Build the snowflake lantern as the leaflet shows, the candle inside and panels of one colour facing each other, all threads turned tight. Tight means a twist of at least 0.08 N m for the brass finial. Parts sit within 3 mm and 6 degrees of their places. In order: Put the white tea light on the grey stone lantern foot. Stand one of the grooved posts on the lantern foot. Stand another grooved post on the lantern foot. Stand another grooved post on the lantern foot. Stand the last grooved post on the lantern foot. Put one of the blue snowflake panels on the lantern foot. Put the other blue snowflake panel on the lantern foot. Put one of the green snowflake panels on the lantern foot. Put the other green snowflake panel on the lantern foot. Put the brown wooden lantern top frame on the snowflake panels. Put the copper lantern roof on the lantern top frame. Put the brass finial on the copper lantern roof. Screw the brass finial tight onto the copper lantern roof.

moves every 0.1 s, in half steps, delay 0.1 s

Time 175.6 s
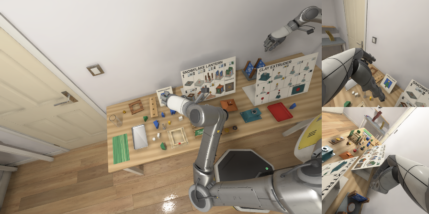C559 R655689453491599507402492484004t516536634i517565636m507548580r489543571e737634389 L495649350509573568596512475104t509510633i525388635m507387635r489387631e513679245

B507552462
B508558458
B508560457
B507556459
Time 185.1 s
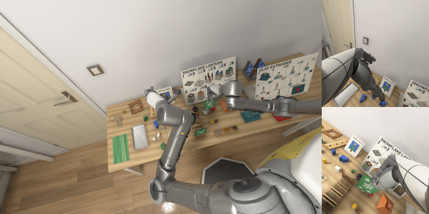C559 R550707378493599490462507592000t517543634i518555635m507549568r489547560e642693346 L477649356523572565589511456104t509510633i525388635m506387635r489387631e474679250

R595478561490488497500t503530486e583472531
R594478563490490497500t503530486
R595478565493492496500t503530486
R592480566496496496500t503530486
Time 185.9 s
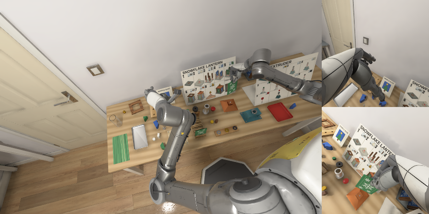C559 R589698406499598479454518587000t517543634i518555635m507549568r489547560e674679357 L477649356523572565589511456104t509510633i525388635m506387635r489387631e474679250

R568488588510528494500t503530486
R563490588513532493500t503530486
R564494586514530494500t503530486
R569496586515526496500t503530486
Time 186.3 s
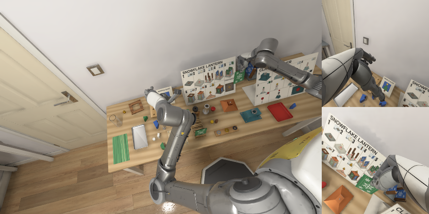C559 R604696425500599485471515594000t517543634i518555635m507549568r489547560e679674360 L477649356523572565589511456104t509510633i525388635m506387635r489387631e474679250

R572498583513520500500t503530486e509492504
R578500582513514502500t503530486e510490503
R579502578511508501500t503530486
R581504574511506501500t503530486
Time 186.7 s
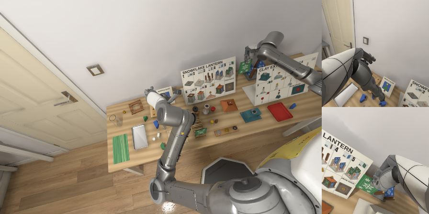C559 R620696444499600492485507599000t517543634i518555635m507549568r489547560e682672361 L477649356523572565589511456104t509510633i525388635m506387635r489387631e474679250

R585506572512502504500t503530486
R588506571511498505500t503530486
R588506569511496505500t503530486
R587506568510496507500t503530486
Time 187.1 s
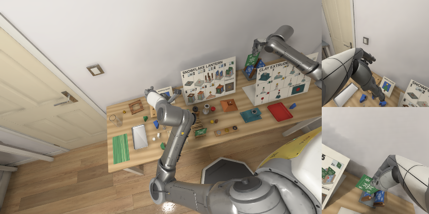C559 R638697461496600498486501599000t517543634i518555635m507549568r489547560e687667362 L477649356523572565589511456104t509510633i525388635m507387635r489387631e474679250

R585508567510496507500t503530486
R579512566509496504500t503530486
R557524556508498502500t503530486
R530536538t503530486
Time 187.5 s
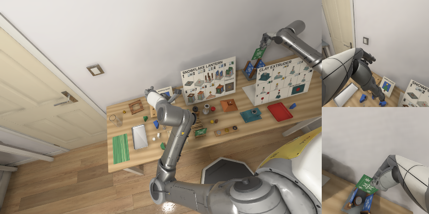C559 R656700476491600503483495598000t517543634i518555635m507549568r489547560e689661365 L477649356523572565589511456104t509510633i525388635m506387635r489387631e474679250

R507538521t503530486
R496530512503500499500t503530486
R496518504t503530486
Rt503530486
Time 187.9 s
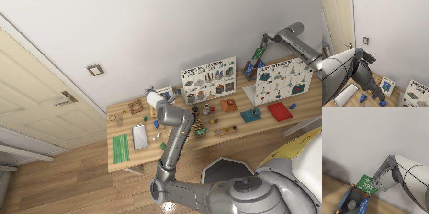C559 R659707483490599505483493598000t517543634i518555635m507549568r489547560e685660369 L477649356523572565589511456104t509510633i525388635m507387635r489387631e474679250

Rt503530486
Rt503530486
Rt503530486
Rt503530486
R496496496t503530486
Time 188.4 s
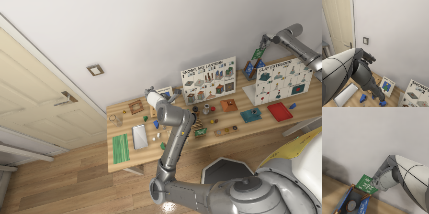C559 R659708483491599506483493598000t517543634i518555635m507549568r489547560e684661369 L477649356523572565589511456104t509510633i525388635m506387635r489387631e474679250

R494494495t503530486i506471485
Rt503530486
Rt503530486
Rt503530486
Rt503530486
R500498496t503530486
R500502496501500503500t503530486
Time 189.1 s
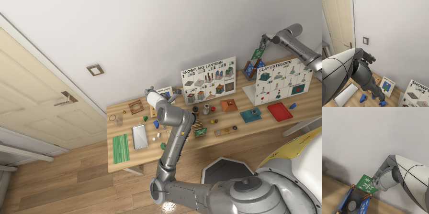C559 R659708483491599506483493598000t517543634i518555635m507548568r489547560e684661369 L477649356523572565589511456104t509510633i525388635m506387635r489387631e474679250

R499506497501502503500t503530486
R499508497502502501500t503530486
R499506497t503530486
R500506496t503530486
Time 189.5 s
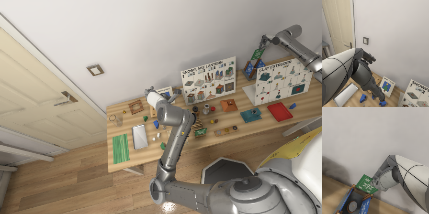C559 R659710483490599506484492598000t517543634i518555635m507548568r489547560e684662368 L477649356523572565589511456104t509510633i525388635m507387635r489387631e474679250

R500504496t503530486
R500502496t503530486
R499498497t503530486
Rt503530486
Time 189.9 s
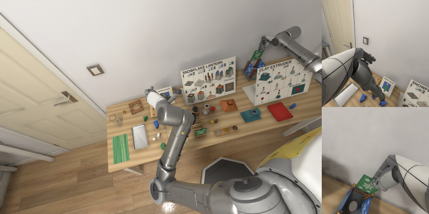C559 R659711483490599506484492598000t517543634i518555635m507548568r489547560e683662368 L477649356523572565589511456104t509510633i525388635m506387635r489387631e474679250

Rt503530486
Rt503530486
Rt503530486
Rt503530485
R502496496t503530485
Rt503530486
Rt503530486
Rt503530486i506470484
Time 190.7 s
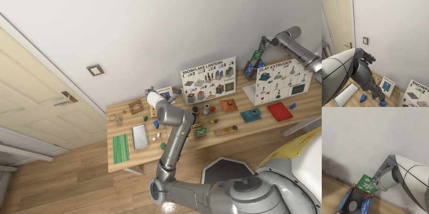C559 R659711483490599507484492598000t517543634i518556636m507548568r489547560e683662368 L477649356523572565589511456104t509510633i525388635m507387635r489387631e474679250

Rt503530486
Rt503530486
R497496496t503530486
R497498496t503530486
Rt503530486
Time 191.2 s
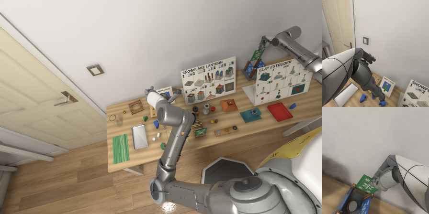C559 R659711483490599507484492598000t517543634i518556636m507548568r489547560e683662368 L477649356523572565589511456104t509510633i525388635m507387635r489387631e474679250

R499500497t503530486
Rt503530486
R499498497t503530486
R499498497t503530486
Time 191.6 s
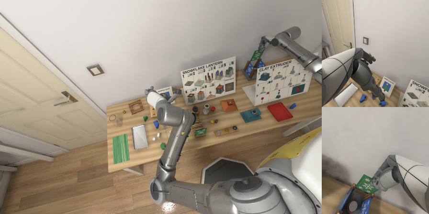C559 R659712483490599506484492598000t517543634i518556636m507548568r489547560e683663368 L477649356523572565589511456104t509510633i525388635m507387635r489387631e474679250

R500500496t503530486
R498502495t503530486
Rt503530486
R499500497t503530486
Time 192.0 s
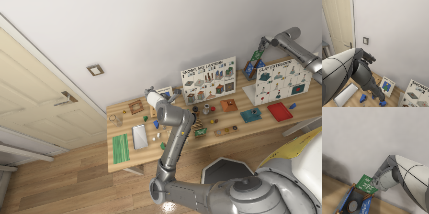C559 R659713483490599507484492598000t517543634i518556636m507548568r489547560e683663368 L477649356523572565589511456104t509510633i525388635m506387635r489387631e474679250

Rt503530486
Rt503530486
Rt503530486
Rt503530486
Rt503530486
R500504496t503530486
R500514496502502501500t503530486
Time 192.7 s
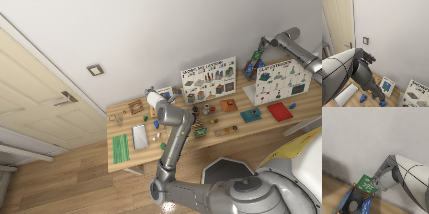C559 R659713483490599507484492598000t517543634i518556636m507548568r489547560e683663368 L477649356523572565589511456104t509510633i525388635m506387635r489387631e474679250

R498526495t503530486
R500530496501502498500t503530486
R500532496t503530486
R499532497t503530486
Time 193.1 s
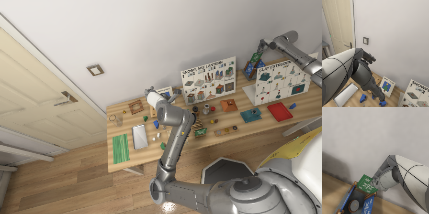C559 R659718483490599507485492599000t517543634i518556636m507548568r489547560e681665367 L477649356523572565589511456104t509510633i525388635m506387635r489387631e474679250

R497534496t503530486
R499534497t503530486
R499534497t503530486
R499532497t503530486
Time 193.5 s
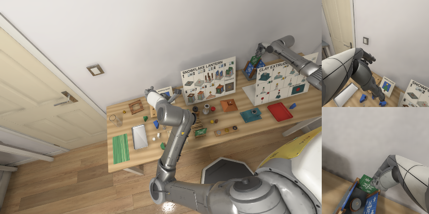C559 R659727483490599507485492599000t517543634i518556636m507548568r489547560e677667368 L477649356523572565589511456104t509510633i525388635m506387635r489387631e474679250

R498534495t503530486
R500534496t503530486
R499528497t503530486
R499522497t503530486
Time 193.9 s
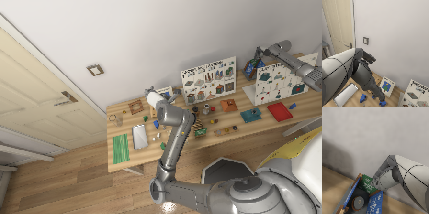C559 R659735483490599507485492599000t517543634i518556636m507548568r489547560e674668369 L477649356523572565589511456104t509510633i525388635m506387635r489387631e474679250

R499512497t503530486
R500502496t503530486
Rt503530486
Rt503530486
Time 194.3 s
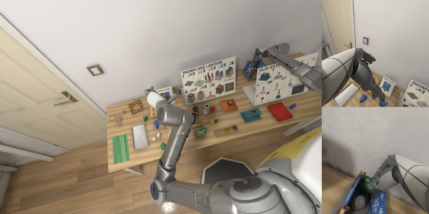C559 R659738483490599507485491599000t517543634i518556636m507548568r489547560e671668370 L477649356523572565589511456104t509510633i525388635m507387635r489387631e474679250

Rt502527488i505473487
Rt501513495i502487495
Rt500499500i500501500
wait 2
Rt500500499i500500499
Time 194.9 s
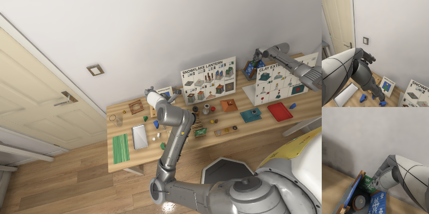C559 R659738483490599507485491599000t517541634i518557636m507548568r489547560e671668370 L477649356523572565589511456104t509510633i525388635m507387635r489387631e474679250

Rt500499500i500501500
Rt499495500i499507500m500500502r500499502
Rt499493500i499509499r500498505
Rt499495500i499507499m500499507r500499506
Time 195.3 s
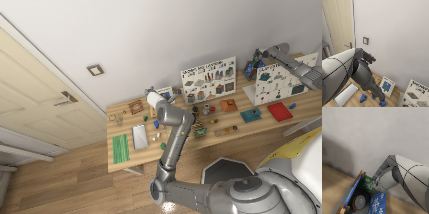C559 R659738483490599507485491599000t517539634i518559636m507549568r489547561e671668370 L477649356523572565589511456104t509510633i525388635m506387635r489387631e474679250

Rt500499500i499503500m500497506r500499506
Rm500499507r500499505
Rm500500506r500498504
Rt500501500i500499500r500499503
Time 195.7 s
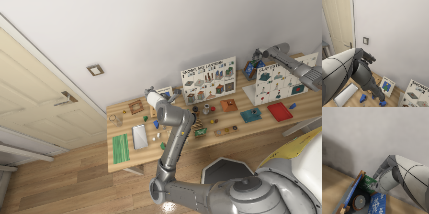C559 R659738483490599507485491599005t516535634i517566635m507546576r489544569e671668370 L477649356523572565589511456104t509510633i525388635m506387635r489387631e474679250

hold
hold
R499478497
R499454497
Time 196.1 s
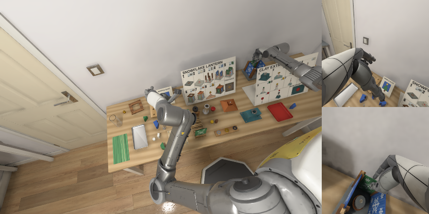C559 R659738483490599507485491599004t516536634i517566635m507547580r489544571e671668370 L477649356523572565589511456104t509510633i525388635m506387635r489387631e474679250

R497432492
R492422489
R477422475497500501500
R455430460495498502500
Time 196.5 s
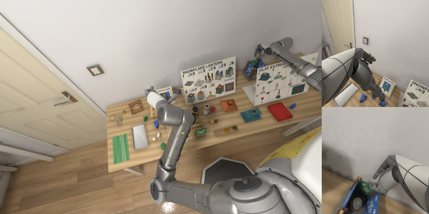C559 R658724482491599508486491599004t516536634i517565635m507547580r489544571e680668366 L477649356523572565589511456104t509510633i525388635m507387635r489387631e474679250

R437442444492498503500
R426454434490498502500e515514479
R421462427490498502500e509514482
R419464426490498502500
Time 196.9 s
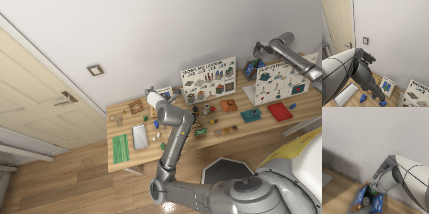C559 R646714472490599503485495599004t516536634i517565635m507547580r489544571e684670361 L477649356523572565589511456104t509510633i525388635m506387635r489387631e474679250

R417466425490496502500
R418470423488496501500
R419478421488496501500
R420484419489494499500
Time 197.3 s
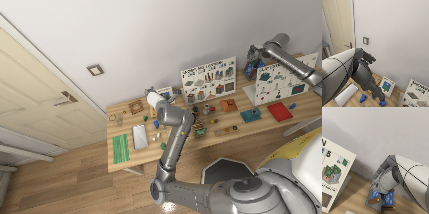C559 R627706454489599496483502599004t516536634i517565635m507547580r489544571e683675357 L477649356523572565589511456104t509510633i525388635m507387635r489387631e474679250

R420492415487494498500
R422500414488494496500
R425510413488492496500
R430520411487490496500
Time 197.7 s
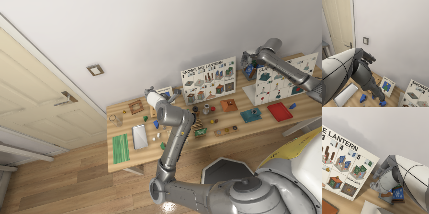C559 R611705436491599489480509597004t516536634i517565635m507547580r489544571e678680354 L477649356523572565589511456104t509510633i525388635m507387635r489387631e474679250

R431528410489490495500
R433530410492492494500
R433528410494494495500
R430524411494496495500
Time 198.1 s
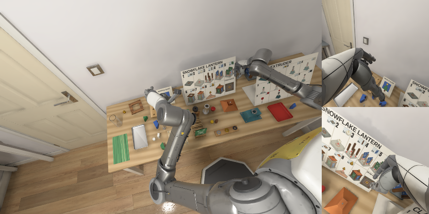C559 R597711418496598483475516595004t516536634i517565635m507547580r489544571e671686349 L477649356523572565589511456104t509510633i525388635m506387635r489387631e474679250

R429522410e455526482
R428518412499498497500
R429518413
R429516413499500497500
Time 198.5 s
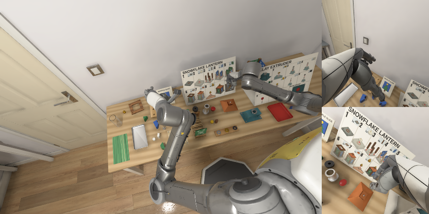C559 R584715401499598481474518595004t516536634i517565635m507547580r489544571e664691345 L477649356523572565589511456104t509510633i525388635m506387635r489387631e474679250

R429514413
R427512414501500498500
R427512414504502497500
R427512414e436516472
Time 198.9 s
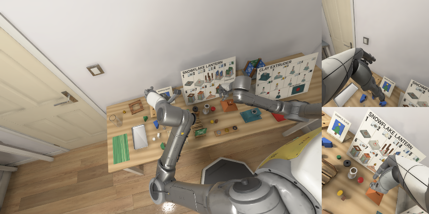C559 R568719383500598482474518595004t516536634i517565635m507547580r489544571e652697338 L477649356523572565589511456104t509510633i525388635m506387635r489387631e474679250

R427510414503502499500e436512472
R429510415503502499500e434510467
R427508414504502500500e431508463
R427508414504502500500e429504462
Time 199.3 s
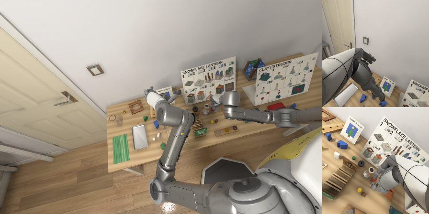C559 R550722363502599485477515596004t516536634i517565635m507547580r489544571e635700329 L477649356523572565589511456104t509510633i525388635m507387635r489387631e474679250

R429508418503502499500e429502462
R433508419503504499500e432498461
R445506432503504499500e445496468
R458504450e460494487
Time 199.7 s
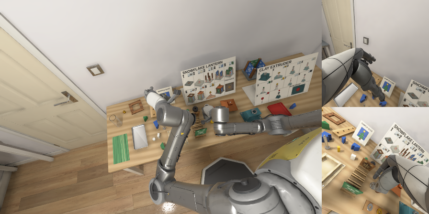C559 R537723347503599488479513597004t516536634i517565635m507547580r489544571e624700322 L477649356523572565589511456104t509510633i525388635m507387635r489387631e474679250

R479502471502500501500e477494502
R494500490
hold
hold
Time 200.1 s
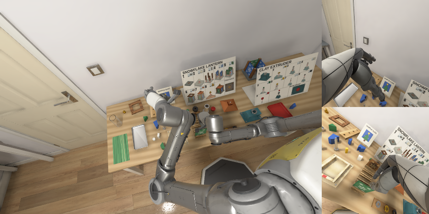C559 R530724340503599490479511597004t516536634i517565635m507547580r489544571e618699321 L477649356523572565589511456104t509510633i525388635m506387635r489387631e474679250

hold
hold
hold
R505500503
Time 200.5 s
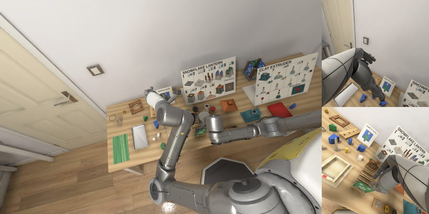C559 R530724340502599489479511597004t516536634i517565635m507547580r489544571e618699321 L477649356523572565589511456104t509510633i525388635m507387635r489387631e474679250

hold
R504500500
hold
hold
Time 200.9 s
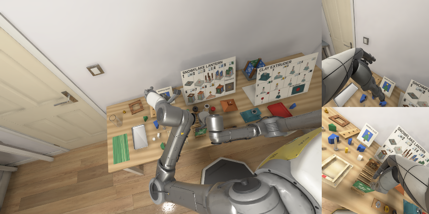C559 R531724341502599489479511597004t516536634i517565635m507547580r489544571e618700321 L477649356523572565589511456104t509510633i525388635m506387635r489387631e474679250

R504518497492500498500
R504540496486500497500
R504554493484498496500
R504558491486498497500
